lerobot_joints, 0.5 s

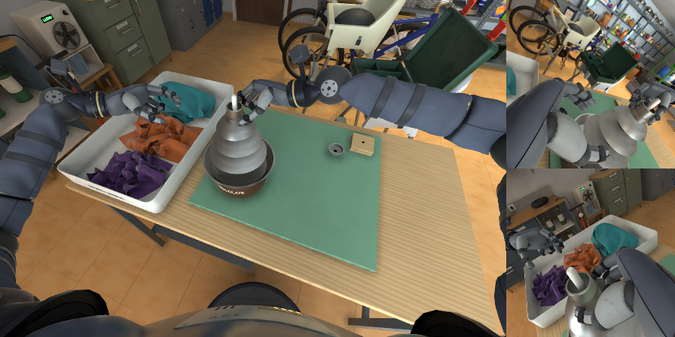R joints 84 36 -90 99 105 -26 44, 529 61 285, -35 75 -56, 90 43 0, 26, tips 15 19 124, 15 74 126, 6 45 62, -10 42 56, -22 41 51. L joints 29 51 -15 89 119 -65 15, 539 239 281, -24 -92 -32, -97 26 -1, 60, tips 15 -9 124, 24 -84 126, 6 -84 125, -10 -40 66, -22 -39 59. Torso joints 727. Base. Camera 123 4 628, 58 3 -82, 5 -100 0
{"right_j1.pos": 84.0, "right_j2.pos": 35.9, "right_j3.pos": -89.8, "right_j4.pos": 98.6, "right_j5.pos": 105.4, "right_j6.pos": -26.2, "right_j7.pos": 44.4, "right_grip.pos": 27, "right_thumb_x.pos": 14.8, "right_thumb_y.pos": 18.7, "right_thumb_z.pos": 124.3, "right_index_x.pos": 15.0, "right_index_y.pos": 74.0, "right_index_z.pos": 125.6, "right_middle_x.pos": 6.4, "right_middle_y.pos": 45.3, "right_middle_z.pos": 62.5, "right_ring_x.pos": -9.9, "right_ring_y.pos": 42.3, "right_ring_z.pos": 56.2, "right_little_x.pos": -21.7, "right_little_y.pos": 41.4, "right_little_z.pos": 51.0, "left_j1.pos": 28.5, "left_j2.pos": 51.4, "left_j3.pos": -14.6, "left_j4.pos": 89.4, "left_j5.pos": 119.4, "left_j6.pos": -64.8, "left_j7.pos": 14.8, "left_grip.pos": 63, "left_thumb_x.pos": 15.0, "left_thumb_y.pos": -8.7, "left_thumb_z.pos": 124.5, "left_index_x.pos": 23.9, "left_index_y.pos": -84.1, "left_index_z.pos": 125.6, "left_middle_x.pos": 6.4, "left_middle_y.pos": -84.0, "left_middle_z.pos": 125.5, "left_ring_x.pos": -9.8, "left_ring_y.pos": -40.3, "left_ring_z.pos": 65.7, "left_little_x.pos": -21.7, "left_little_y.pos": -38.7, "left_little_z.pos": 59.3, "t1.pos": 727.4, "forward.pos": 0.0, "left.pos": 0.0, "turn_left.pos": 0.0}

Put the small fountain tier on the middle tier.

{"right_j1.pos": 84.1, "right_j2.pos": 35.9, "right_j3.pos": -89.9, "right_j4.pos": 98.6, "right_j5.pos": 105.3, "right_j6.pos": -26.2, "right_j7.pos": 44.6, "right_grip.pos": 36, "right_thumb_x.pos": 15.1, "right_thumb_y.pos": 11.3, "right_thumb_z.pos": 124.5, "right_index_x.pos": 14.9, "right_index_y.pos": 81.8, "right_index_z.pos": 125.7, "right_middle_x.pos": 6.4, "right_middle_y.pos": 44.8, "right_middle_z.pos": 64.0, "right_ring_x.pos": -10.4, "right_ring_y.pos": 41.8, "right_ring_z.pos": 56.8, "right_little_x.pos": -21.0, "right_little_y.pos": 40.6, "right_little_z.pos": 51.6, "left_j1.pos": 28.5, "left_j2.pos": 51.3, "left_j3.pos": -14.6, "left_j4.pos": 89.4, "left_j5.pos": 119.4, "left_j6.pos": -64.8, "left_j7.pos": 14.8, "left_grip.pos": 63, "left_thumb_x.pos": 14.9, "left_thumb_y.pos": -8.8, "left_thumb_z.pos": 124.5, "left_index_x.pos": 23.9, "left_index_y.pos": -83.8, "left_index_z.pos": 125.6, "left_middle_x.pos": 6.4, "left_middle_y.pos": -83.6, "left_middle_z.pos": 125.5, "left_ring_x.pos": -9.8, "left_ring_y.pos": -40.4, "left_ring_z.pos": 65.5, "left_little_x.pos": -21.5, "left_little_y.pos": -38.7, "left_little_z.pos": 59.3, "t1.pos": 727.3, "forward.pos": 0.0, "left.pos": 0.0, "turn_left.pos": 0.0}
